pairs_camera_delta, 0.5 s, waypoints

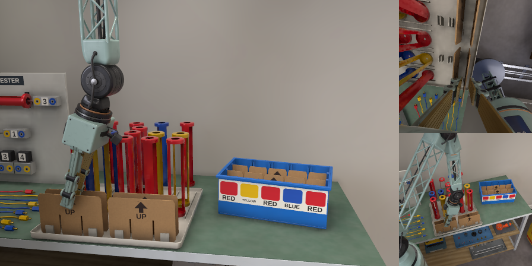R -351 176 1030, -32 91 25, -15 21 -96, 23. Base. Camera 1311, -1 -98 -22

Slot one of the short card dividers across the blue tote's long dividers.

position x=+0 y=+0 z=+0 rotation rx=+0.0 ry=+0.0 rz=+0.1 grip=-23 | base forward=+0 left=+0 turn_left=+0.0
